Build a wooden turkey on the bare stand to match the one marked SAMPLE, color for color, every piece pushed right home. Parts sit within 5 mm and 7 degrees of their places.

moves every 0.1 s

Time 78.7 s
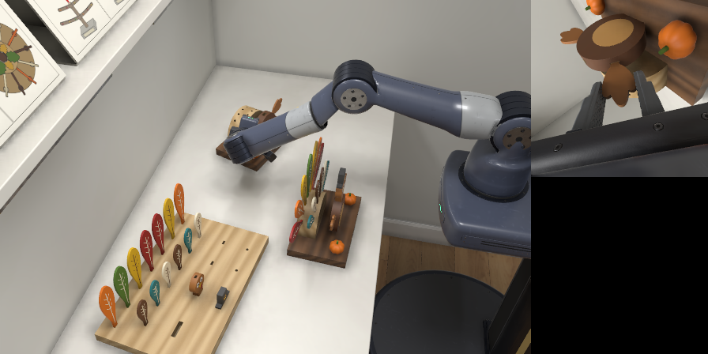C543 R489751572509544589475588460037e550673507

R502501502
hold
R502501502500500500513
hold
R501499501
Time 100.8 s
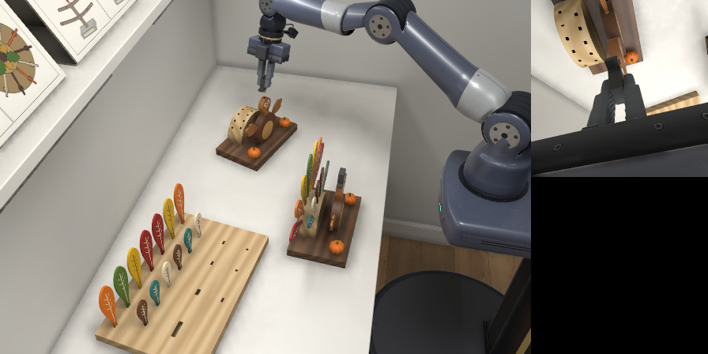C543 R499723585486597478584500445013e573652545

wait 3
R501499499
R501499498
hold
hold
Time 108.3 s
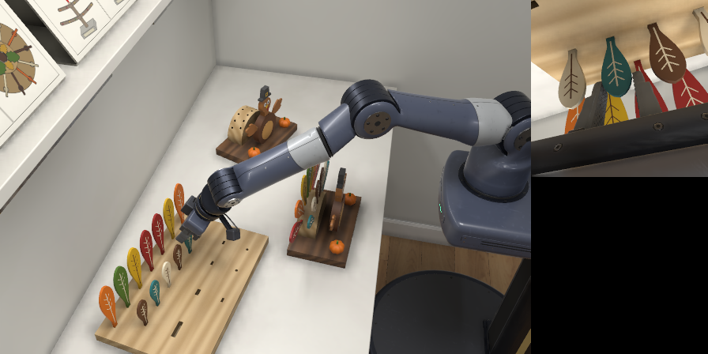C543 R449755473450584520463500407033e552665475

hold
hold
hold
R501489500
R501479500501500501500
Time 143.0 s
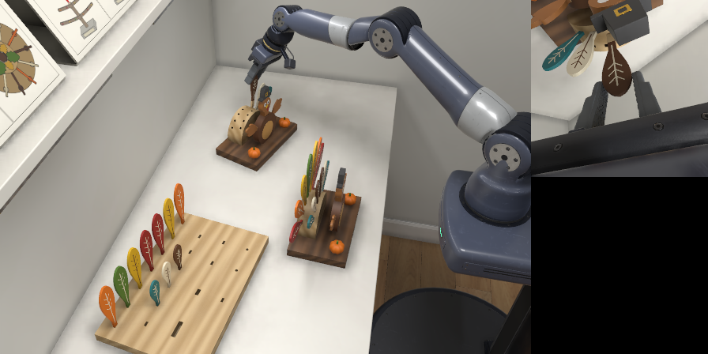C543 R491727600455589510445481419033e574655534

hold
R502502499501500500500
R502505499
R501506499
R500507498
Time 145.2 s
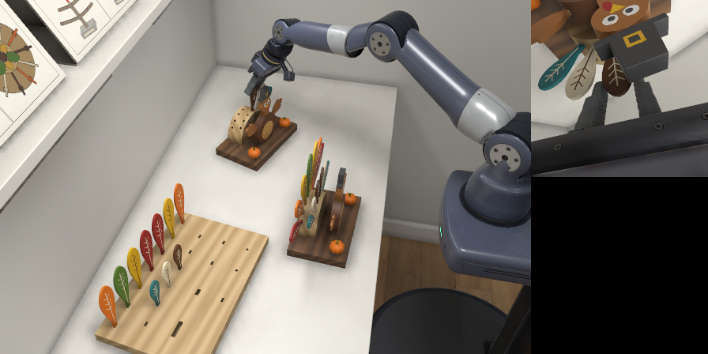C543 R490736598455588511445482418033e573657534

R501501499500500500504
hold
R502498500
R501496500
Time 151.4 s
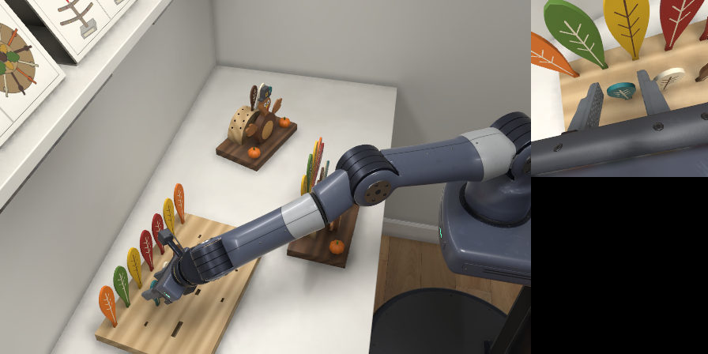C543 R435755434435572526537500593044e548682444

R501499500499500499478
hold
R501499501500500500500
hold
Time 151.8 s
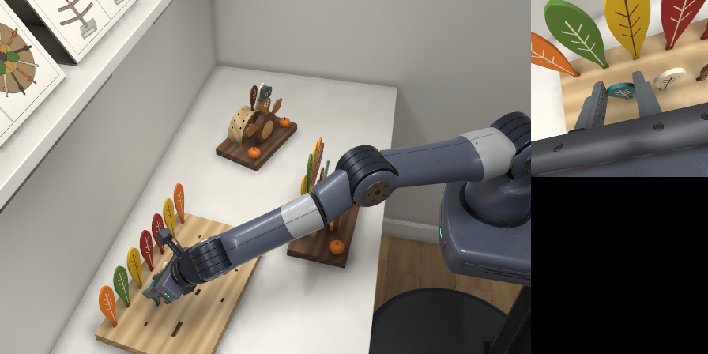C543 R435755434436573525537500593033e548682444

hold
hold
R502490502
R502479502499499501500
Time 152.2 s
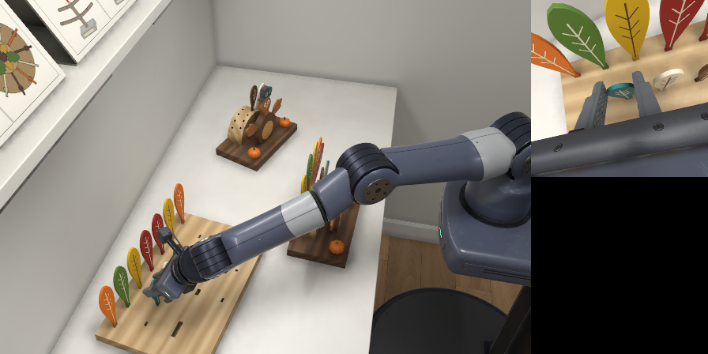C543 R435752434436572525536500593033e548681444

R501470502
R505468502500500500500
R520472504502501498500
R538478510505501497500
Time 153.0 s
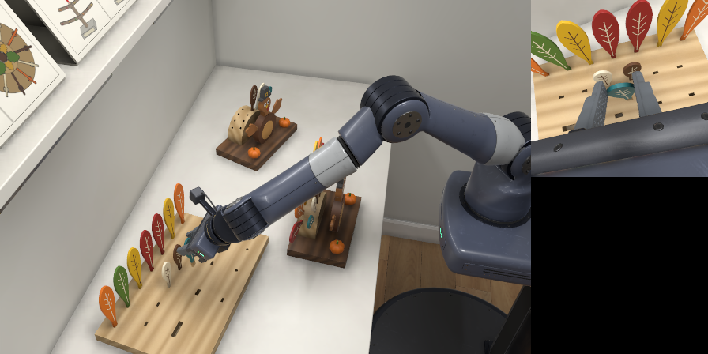C543 R455736449440572535538488592033e557646449

R519497556509503495500
R516498557509503495500
R514499558510503495500
R512499558510503495500
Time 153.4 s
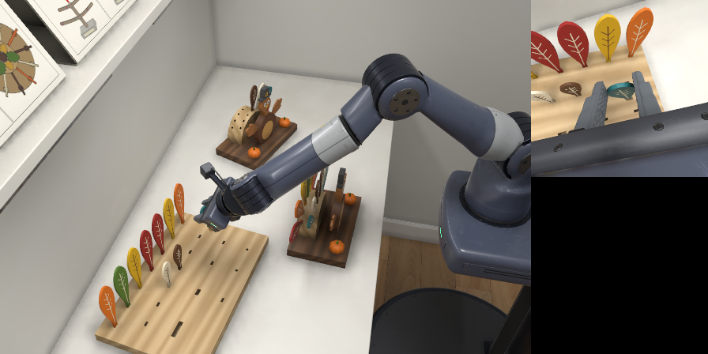C543 R462736476448571548540471587033e558641458

R510500558511503495500
R509500559511503495500
R508501557511503495500
R506501557510503495500
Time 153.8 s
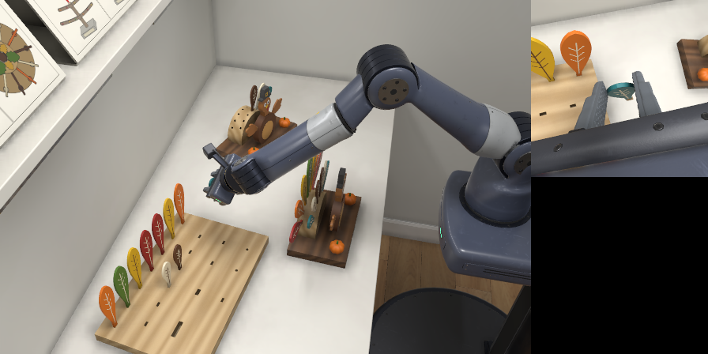C543 R466736500456566561540454579033e556641467

R505501557510503495500
R506501557510503495500
R505501557510502496500
R504502558510502496500
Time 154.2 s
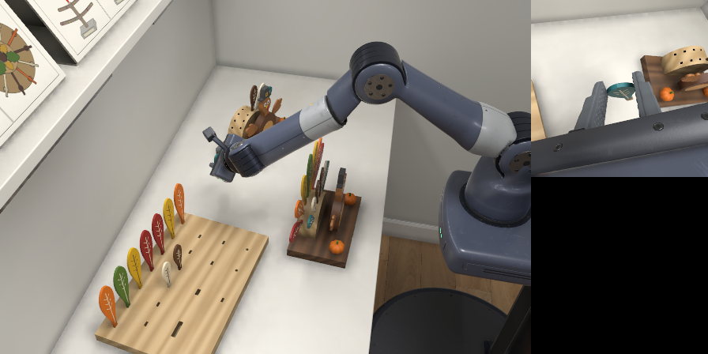C543 R468737525463559571539440570033e554646477

R503503556510502496500
R502503556509503496500
R502503556508502496500
R502503554507502497500
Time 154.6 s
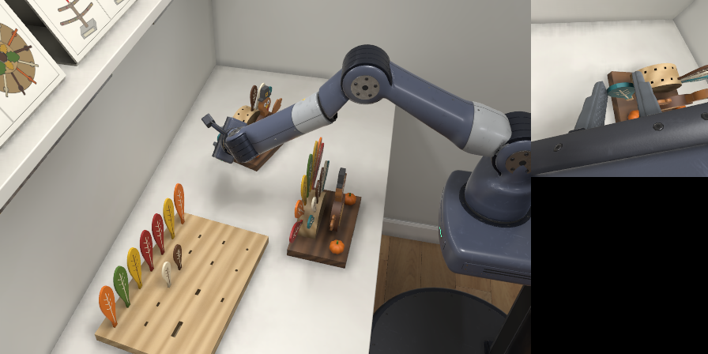C543 R469739547469553579537430562033e551653488

R502503548506502498500
R501503540505501498500
R501502528504500498500
R501501517
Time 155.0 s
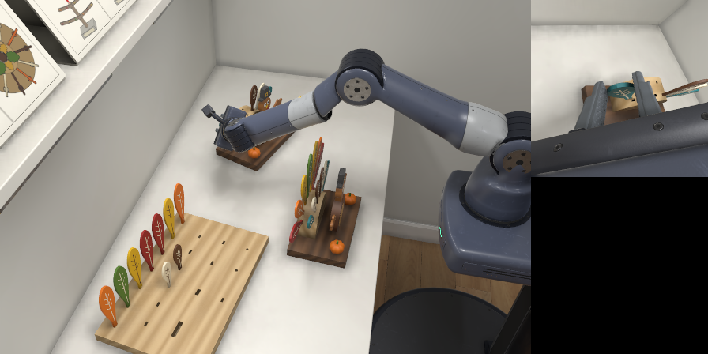C543 R469741564472548583536425555033e550660497

R501501507501500500500
R501500502
R501499500
hold
hold
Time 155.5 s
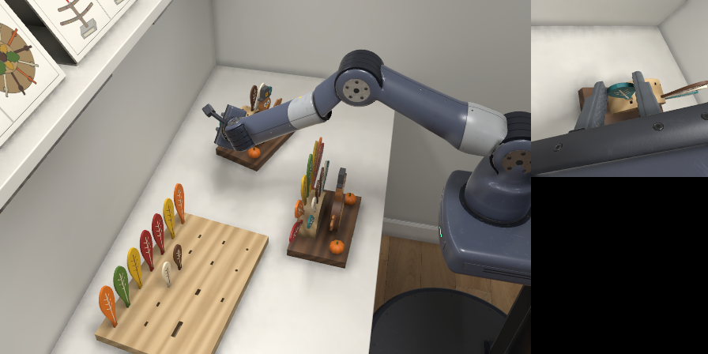C543 R469741566472547584535424555033e550661498

hold
hold
R501499499
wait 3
R503502502
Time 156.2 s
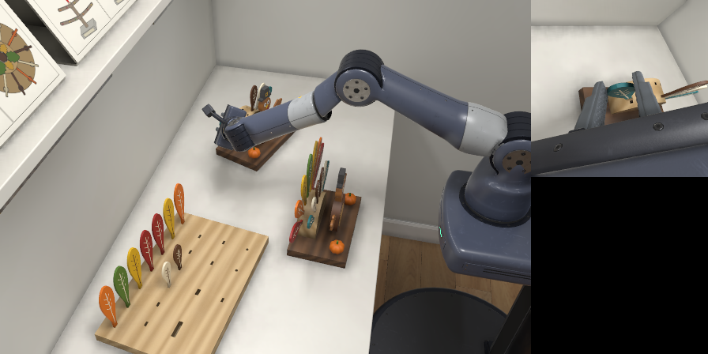C543 R469741566472547584535424555033e550661497

R506504503500500499500
R507505505
R506505506
R505505506
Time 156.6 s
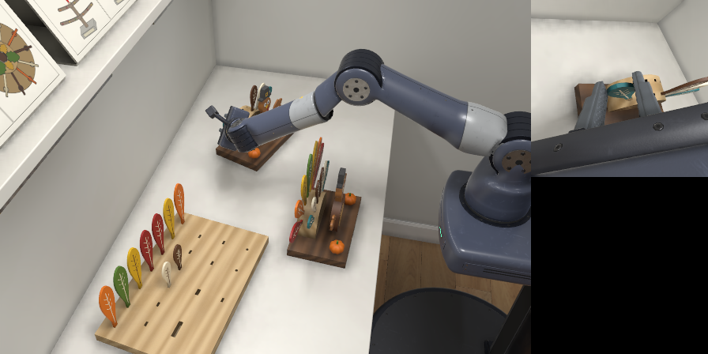C543 R472744568473548584535424555033e550662499

R504504505
R503502503
hold
hold
R503502503
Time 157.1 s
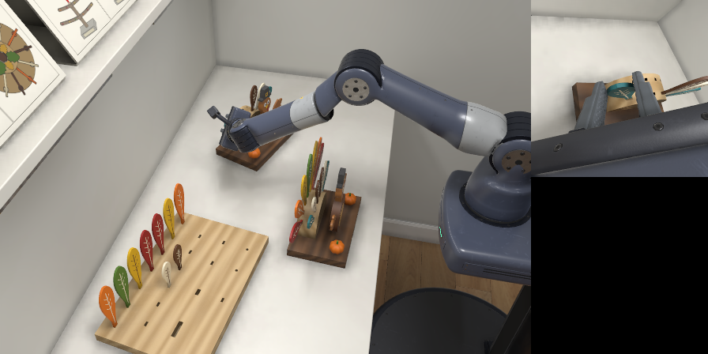C543 R472745569473548584535424555033e550662500

R505505506
R505507507
R505506506
hold
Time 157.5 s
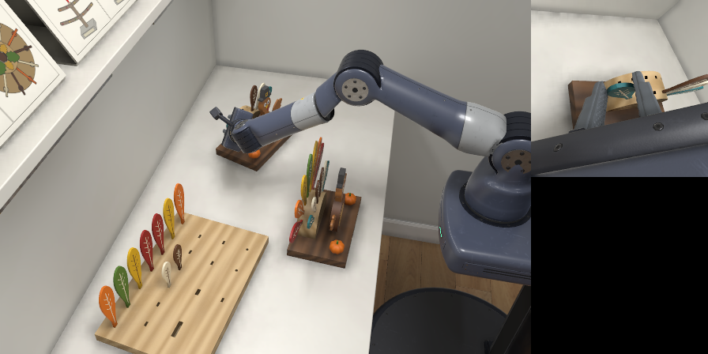C543 R474747571473548584535424555033e551664501

hold
hold
R502500501500500500510
R501500501500500500504
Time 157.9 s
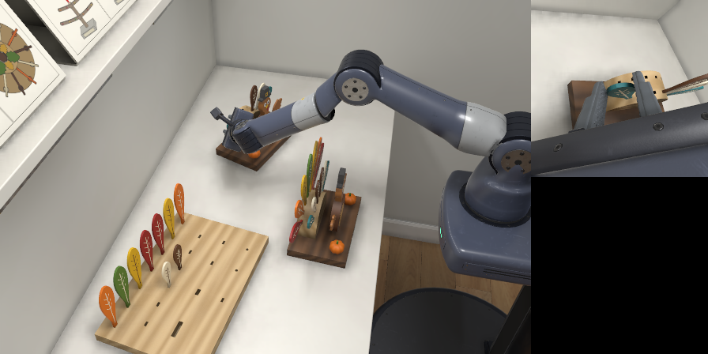C543 R474747572472547584535424555038e551664501

R500499500
R500497498
R497492493
R493486487500500500507
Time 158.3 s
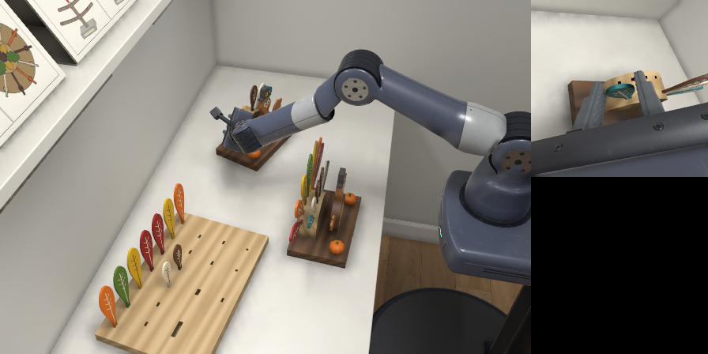C543 R473746571472547584535424555037e551663501

R490483476499500501500
R489482466497500501500
R490486456495499502500
R493492449492499503500
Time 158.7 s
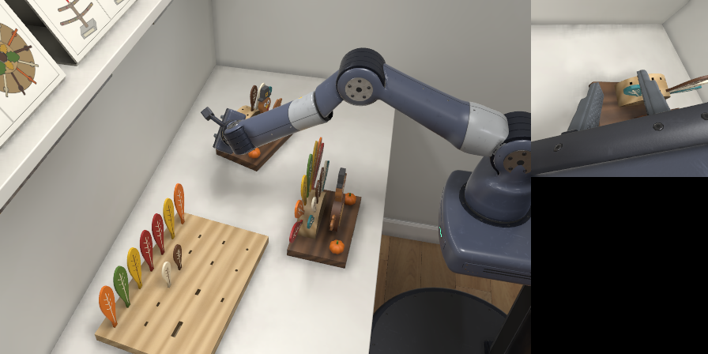C543 R468740557471550581536427558044e550658493

R494496446491499503500
R494497445490498504500
R494498444489498504500
R494498446489498504500
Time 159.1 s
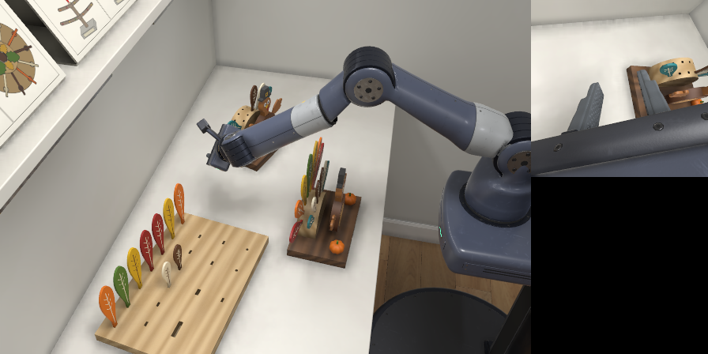C543 R465738533466560573538438569044e551651482

R493499445488498504500
R493499444487498505500
R493499445488498505500
R493500445488497504500
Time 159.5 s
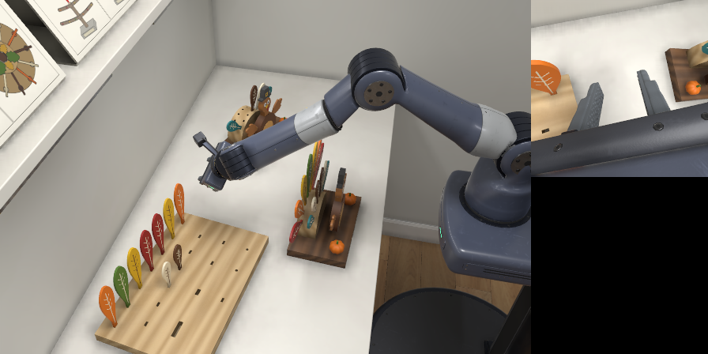C543 R461738509459568560540454579044e553647473

R492501443487497504500
R491500445487498505500
R490500445487498505500
R490501446488498504500
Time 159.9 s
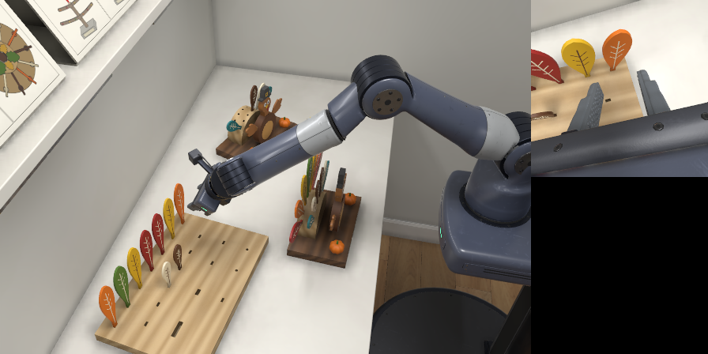C543 R457739484452575546540472587044e554646465

R489503444488497504500
R487504445489497504500
R485505448490498504500
R483506450490499504500
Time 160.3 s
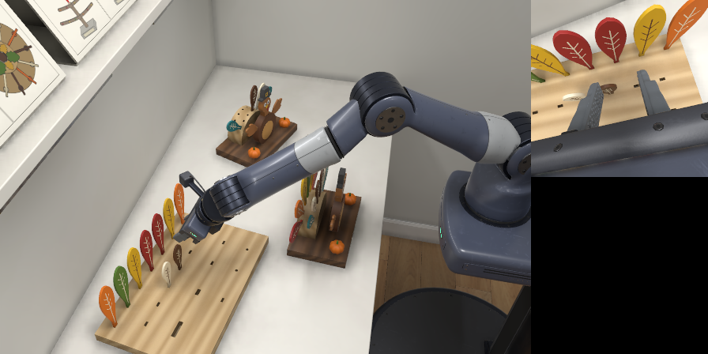C543 R450741461446578532538489592044e553651456

R481508459492499503500
R481509471494498502500
R484509484496499502500
R489506495498499502500
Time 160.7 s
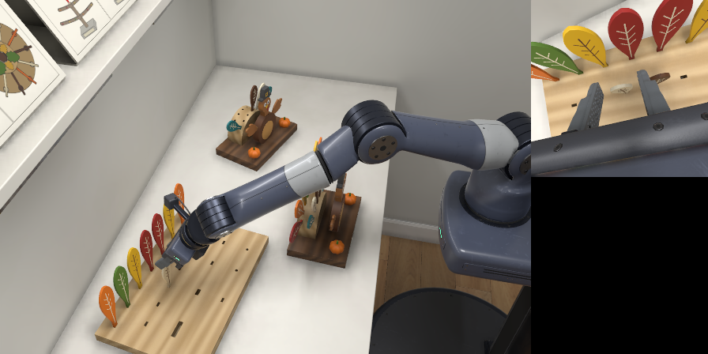C543 R442745447444579524537498593044e550662451

R494503500
R499500502499500500500
R501498501
hold
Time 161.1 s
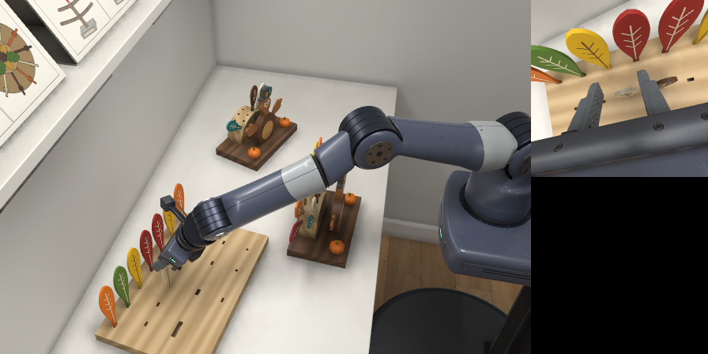C543 R440746447443579522537500593044e549665452

R501500501
R501503501
R501506501
R501509501
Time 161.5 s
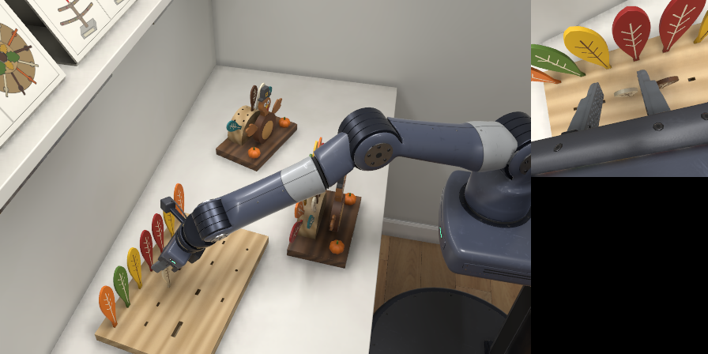C543 R440747447443579522537500593044e549666452

R501511501
R501511501
R501511501
R501509501
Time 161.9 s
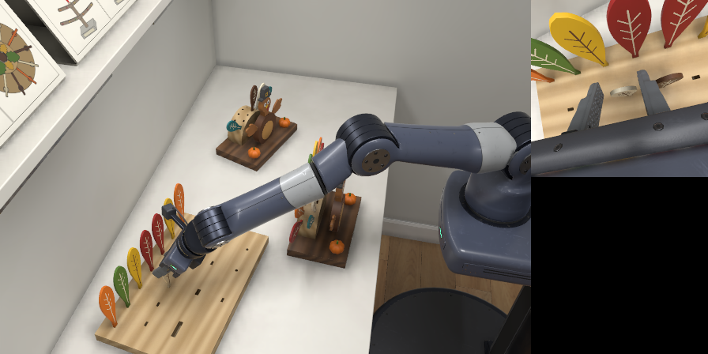C543 R440753447443579522537500593044e548669451

R501506501
R501502500
hold
hold
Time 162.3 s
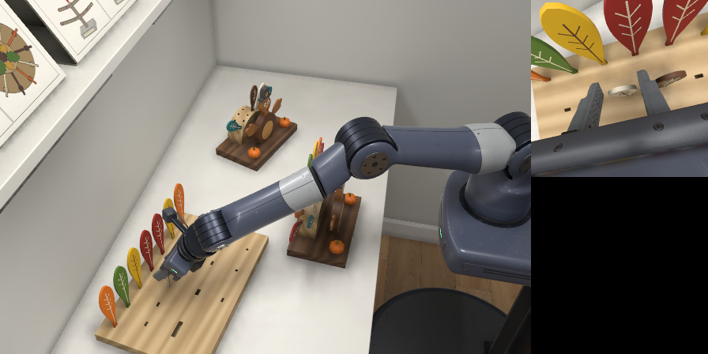C543 R440755447443579522537500593044e547671451

R501499501500500500478
hold
hold
hold
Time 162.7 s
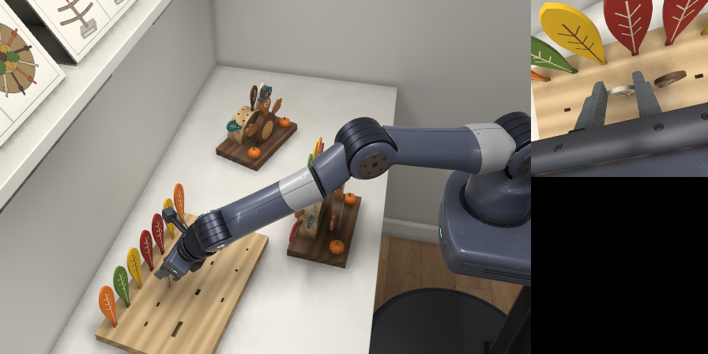C543 R440755447443579522537500593033e547671451

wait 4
R502499501
hold
hold
hold
R501489502499500499500
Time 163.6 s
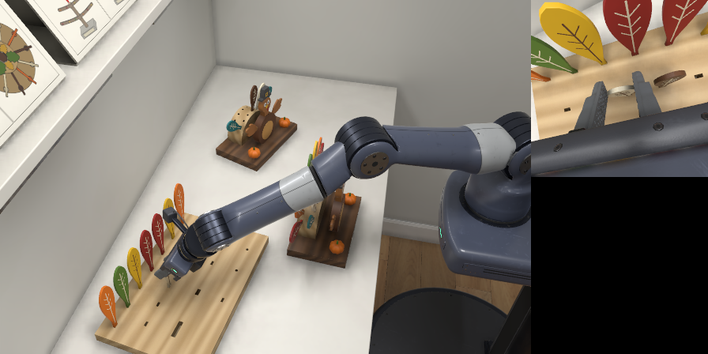C543 R440755447443579522537500593033e547671451

R501479502
R501471502
R501467501
R501458503501501499500
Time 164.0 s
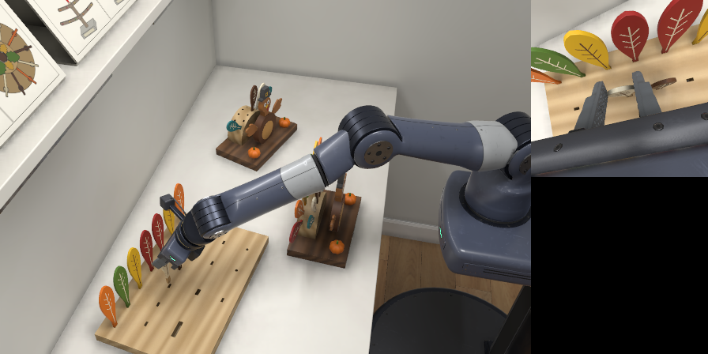C543 R440744447444580522537501593033e549664452

R503452505502501499500
R504449509503501499500
R505448514503501498500
R506449521503502498500
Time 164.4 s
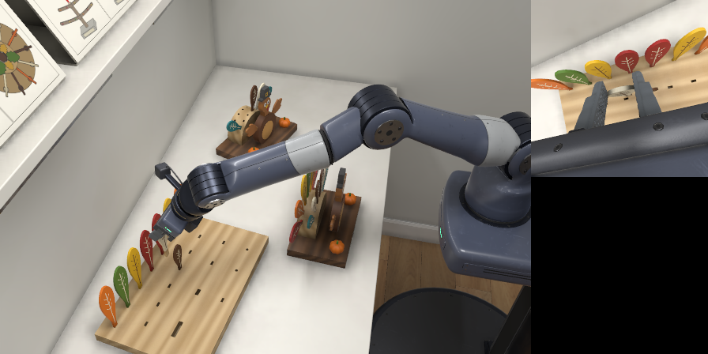C543 R441723451446580526538496592033e553653454

R508452527504502498500
R509457533504502498500
R511462538504502498500
R512467543505502498500
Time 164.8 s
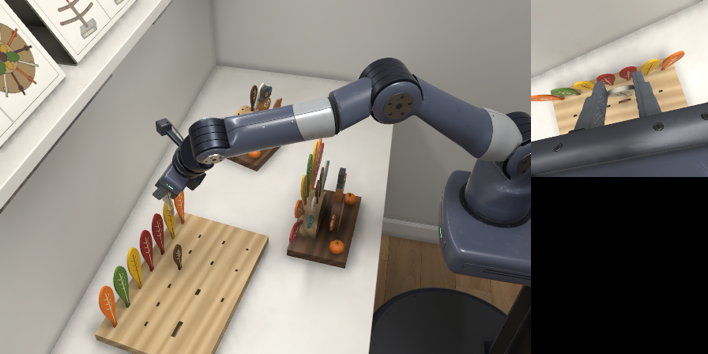C543 R444704464449580531540490591033e557642460

R513472548505502498500
R513478551505502498500
R514483552505502498500
R515488552505503498500
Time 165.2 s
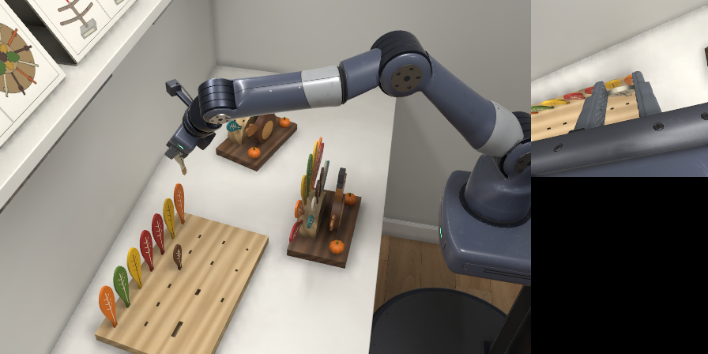C543 R450695485452579539542482589033e562633468

R515493553505503498500
R514497554505502498500
R514500555505502498500
R515503554505502498500
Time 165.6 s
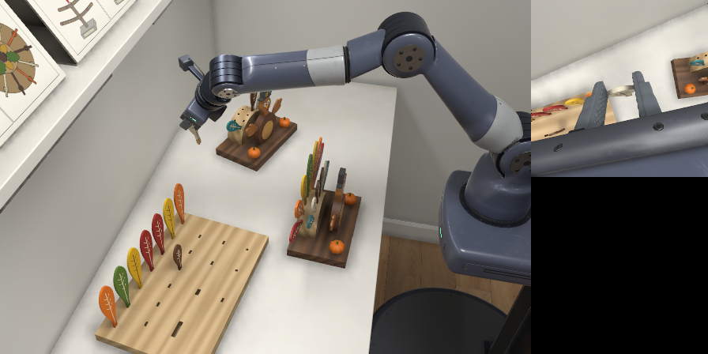C543 R456693509456577546544474586033e565629477

R515505553506502498500
R515509553506503497500
R515511551505503498500
R515514551505502498500
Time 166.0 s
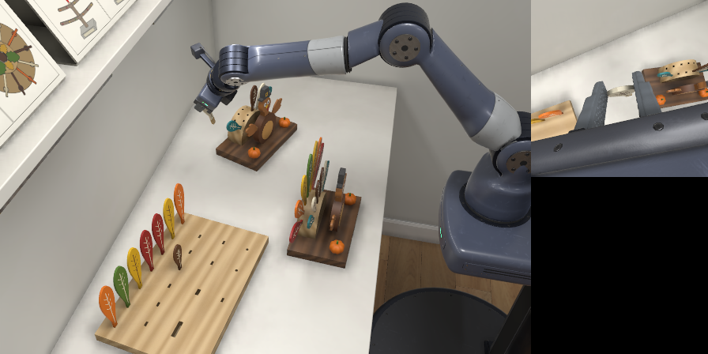C543 R462697528461575553546467582033e566629485

R515516552505502498500
R514520550505502498500
R513523547504502498500
R514526546504502498500
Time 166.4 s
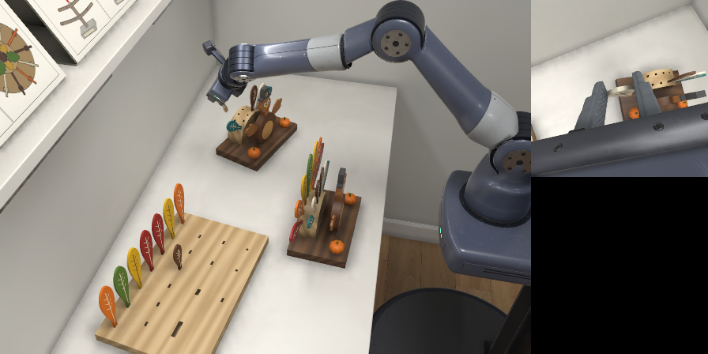C543 R469706553465572560547459578033e565633494

R514528543504502499500
R513532540504502499500
R512535536504501499500
R509535528503501499500
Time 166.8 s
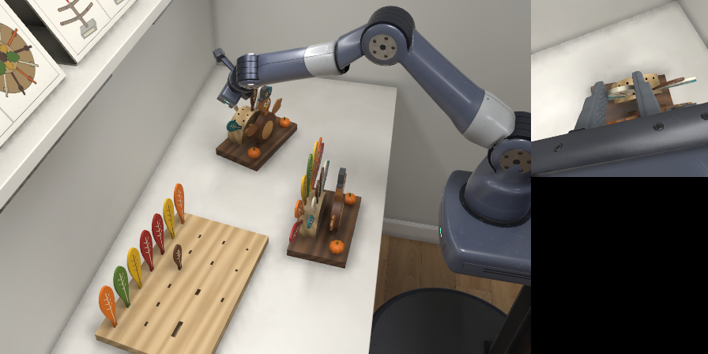C543 R474718568468570564548454575033e562640503

R508531519502501499500
R505522510
R504515505501500500500
hold
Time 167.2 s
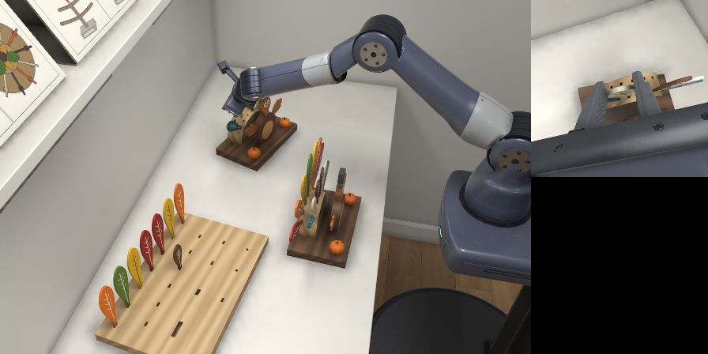C543 R476731576469569566548451573033e560646507

R501501500
R501499500
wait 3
R501499499
hold
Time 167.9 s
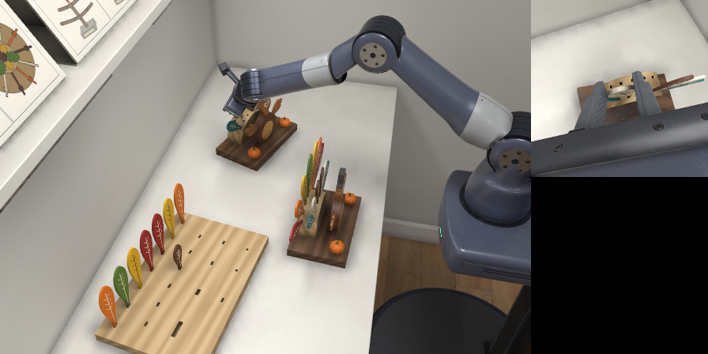C543 R476732576469569566548451573033e560647507

R501500499
hold
hold
hold
R501501501500500499500
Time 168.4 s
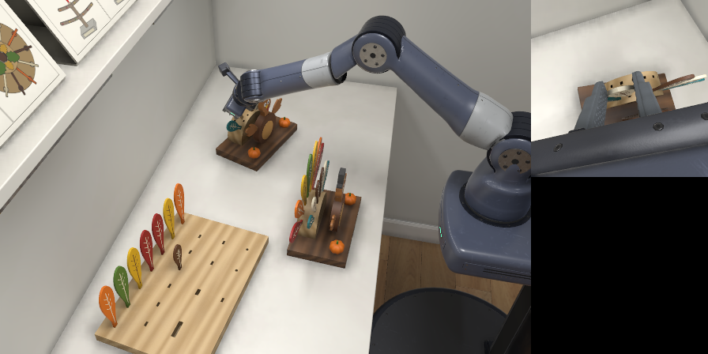C543 R476732576469569566548451573033e560647507

R501504502
R502506503500501499500
R503506504
R503506504
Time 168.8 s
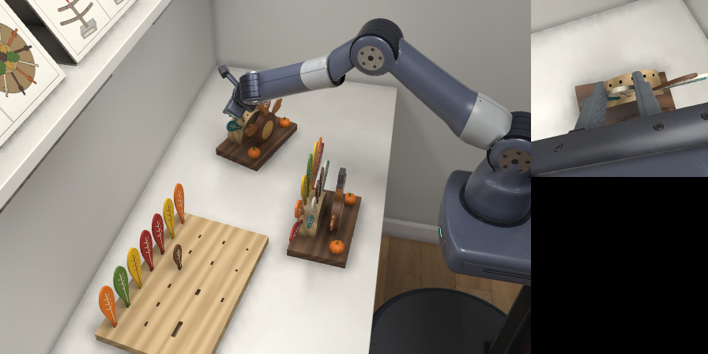C543 R477734577471569566548451572033e559649507

R503506503
R502504502
hold
R501499500
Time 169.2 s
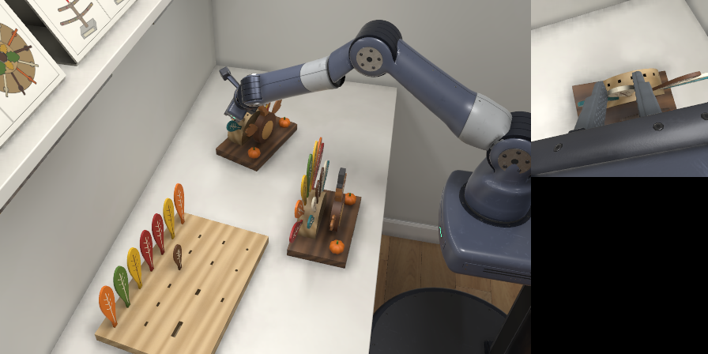C543 R477736578471569566548451573033e559650508

hold
R501499500
R502503502
R504507504
R504508504
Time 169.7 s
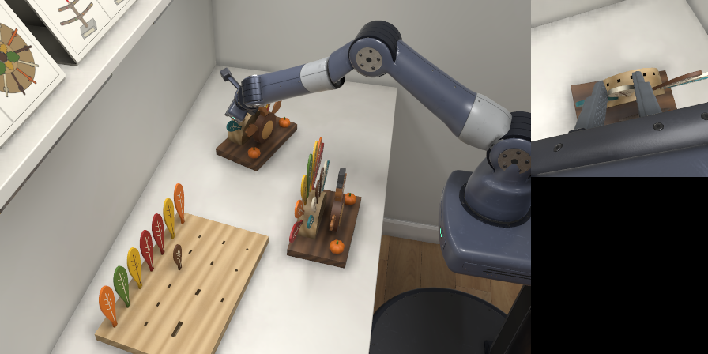C543 R478738578471569566548451573033e559651509

R504507503
R503504502
hold
hold
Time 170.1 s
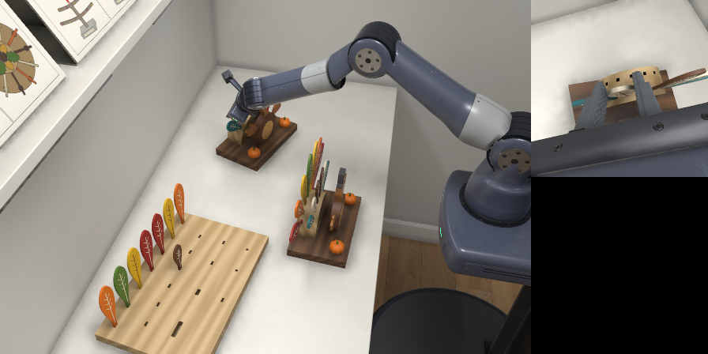C543 R478740579471569566548451573033e558651509

R502501501500500500510
R501500500500500500504
hold
R500497498
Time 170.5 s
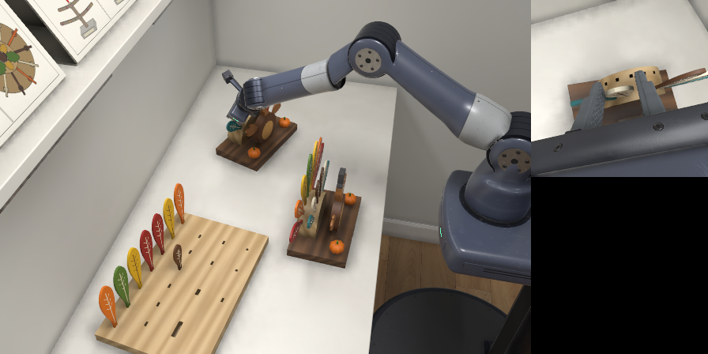C543 R479740579471569566548451573037e558652510

R498490496
R496481491500500500507
R492474483498503503500
R489471475495506507500
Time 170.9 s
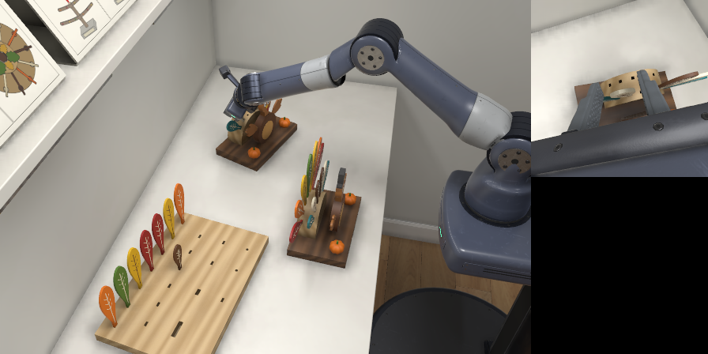C543 R477735577471569566548451572044e559648507

R487477462490513513500
R486487452486519519500
R485494446483524523500
R487498447481526523500
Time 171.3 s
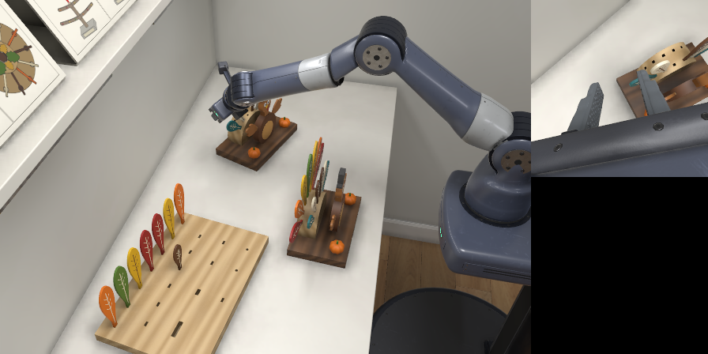C543 R470727557468573561576481562044e559643498

R488500449480527523500
R489501451480527522500
R489503453480528522500
R490504455480528521500
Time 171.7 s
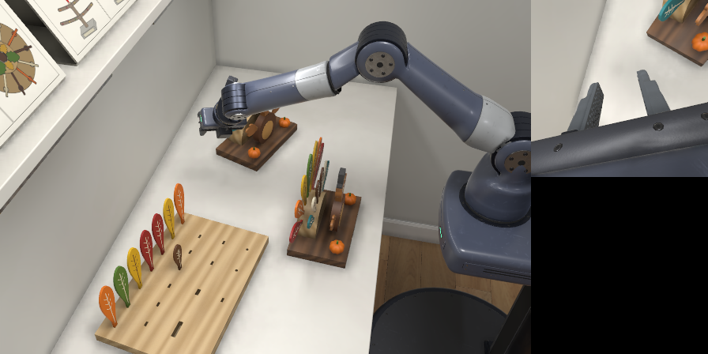C543 R464727536466578552594524525044e557642489

R490505455479529520500
R491504457479529518500
R491505457478530518500
R491505457478530517500
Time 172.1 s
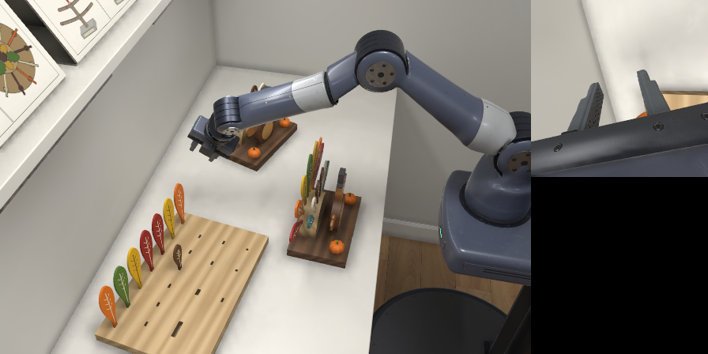C543 R459730516463583543582550473044e556643482

R491506458479530516500
R490506458479531515500
R490507456478531514500
R491508455478531513500
